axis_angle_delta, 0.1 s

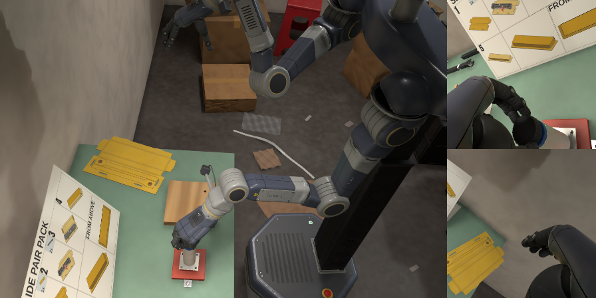R 541 -117 519, 0 0 -100, 100 0 0, 96, tips 15 -12 123, 21 106 124, 4 106 125, -13 107 122, -28 104 102. L 539 287 160, 0 0 -100, -91 -42 0, 31, tips 15 -23 124, 23 -69 125, 6 -69 125, -10 -41 58, -21 -41 52. Base. Camera 546 842 1173, -9 -66 -75, -100 6 7

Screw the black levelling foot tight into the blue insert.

right position: 0.0 0.0 0.0; rotation: -0.98 0.14 -0.12 0.1
left position: 0.0 0.1 0.0; rotation: -0.02 -0.01 -1.00 25.0; gripper: 1.6; thumb: 0.0 -1.3 -0.4; index: -0.1 0.9 -0.2; middle: 0.0 0.6 -0.2; ring: -0.1 -0.1 -0.1; little: 0.0 0.0 -0.1
base: 0.0 0.0 0.0
